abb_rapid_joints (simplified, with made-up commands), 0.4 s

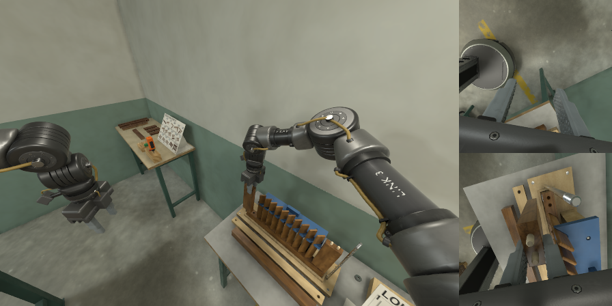R joints 101 10 -126 70 -61 23 116, 623 -165 289, -2 -1 -100, 59 -81 -1, 22. L joints 118 50 -119 118 -76 12 -120, 461 352 383, 0 0 -100, 100 -9 0, 52. Torso joints 940. Base. Camera 139 -7 834, 82 -9 -56, -11 -99 0
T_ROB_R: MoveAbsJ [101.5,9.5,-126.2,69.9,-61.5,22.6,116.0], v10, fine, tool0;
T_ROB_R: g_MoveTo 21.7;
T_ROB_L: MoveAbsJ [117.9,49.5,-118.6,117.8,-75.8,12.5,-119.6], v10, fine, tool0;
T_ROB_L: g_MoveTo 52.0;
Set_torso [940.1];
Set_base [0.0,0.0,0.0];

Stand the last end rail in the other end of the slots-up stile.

T_ROB_R: MoveAbsJ [96.7,10.5,-127.0,60.7,-61.3,22.6,106.2], v150, fine, tool0;
T_ROB_R: g_MoveTo 0.0;
T_ROB_L: MoveAbsJ [117.8,49.8,-118.7,117.8,-75.7,12.4,-119.9], v10, fine, tool0;
Set_torso [941.2];
